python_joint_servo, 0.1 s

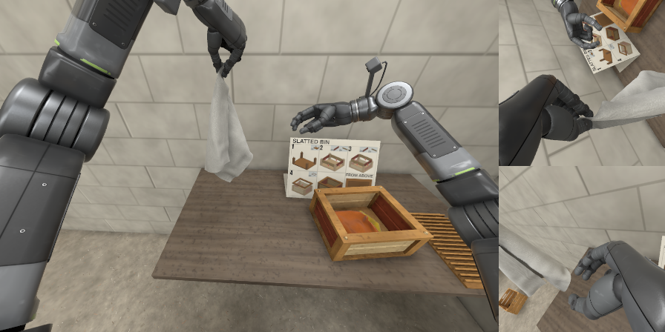R joints 82 40 -50 72 115 -70 35, 558 -121 438, -34 82 -45, 94 34 -9, 30, tips 15 24 124, 23 69 125, 6 69 125, -10 40 66, -21 39 60. L joints 113 15 -51 64 75 -99 -45, 553 90 588, 56 29 -78, -22 96 20, 0, tips 15 -39 125, 24 -51 126, 2 -47 125, -10 -43 56, -22 -42 51. Torso joints 331. Base. Head 3 35. Camera 89 3 638, 80 4 -59, 5 -100 0
right.servo_j([1.428, 0.690, -0.881, 1.263, 2.014, -1.215, 0.610])
right.gripper.move(0.030)
right.move_thumb(0.015, 0.024, 0.124)
right.move_index(0.023, 0.069, 0.125)
right.move_middle(0.006, 0.069, 0.125)
right.move_ring(-0.010, 0.040, 0.066)
right.move_little(-0.021, 0.039, 0.060)
left.servo_j([1.969, 0.267, -0.893, 1.121, 1.307, -1.726, -0.784])
left.gripper.move(0.000)
left.move_thumb(0.015, -0.039, 0.125)
left.move_index(0.024, -0.051, 0.126)
left.move_middle(0.002, -0.047, 0.125)
left.move_ring(-0.010, -0.043, 0.056)
left.move_little(-0.022, -0.042, 0.051)
torso.move(0.331)
base.move(0.000, 0.000, 0.000)
head.move(0.050, 0.618)

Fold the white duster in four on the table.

right.servo_j([1.377, 0.659, -0.804, 1.250, 1.953, -1.252, 0.614])
right.move_index(0.023, 0.069, 0.126)
left.servo_j([1.935, 0.256, -0.859, 1.122, 1.268, -1.736, -0.794])
left.move_thumb(0.017, -0.062, 0.116)
left.move_index(0.020, -0.038, 0.121)
left.move_middle(0.005, -0.038, 0.120)
left.move_little(-0.021, -0.042, 0.051)
torso.move(0.354)
head.move(0.052, 0.617)
